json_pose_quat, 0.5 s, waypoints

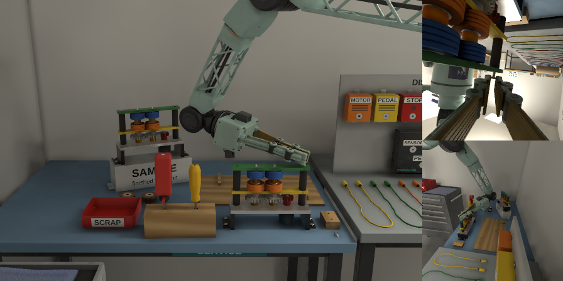R 654 64 172, -84 -49 -21, 51 -86 0, 9. Camera -236 840 563, 84 -47 -29, -49 -87 0
{"arm": {"position": [0.654, 0.064, 0.172], "rotation": [0.165, 0.752, 0.205, -0.605], "gripper": 0.009}}

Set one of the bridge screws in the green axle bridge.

{"arm": {"position": [0.654, 0.064, 0.168], "gripper": 0.005}}
